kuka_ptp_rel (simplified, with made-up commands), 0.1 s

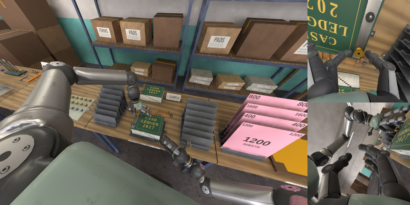R joints 45 30 -126 91 65 37 -143, 344 70 192, 14 90 41, 42 32 -85, 32, tips 0 -27 146, 23 9 146, 0 23 147, -23 23 147. L joints 87 56 -108 102 -71 -6 67, 488 331 114, 0 0 -100, -37 93 0, 32, tips 0 25 145, 23 -100 131, 0 -24 147, -23 -100 131. Torso joints 865. Base. Camera 126 34 750, 60 27 -75, 41 -91 0

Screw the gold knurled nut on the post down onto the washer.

R: GRIP(31.8)
L: PTP_REL {A1 -1.08, A2 0.16, A3 1.53, A4 -0.11, A5 -0.75, A6 -0.36, A7 10.89}
L: GRIP(31.2)
L: SET_index({index_x 0.0, index_y -1.2, index_z -0.4})
L: SET_ring({ring_x 0.0, ring_y -1.0, ring_z -1.3})
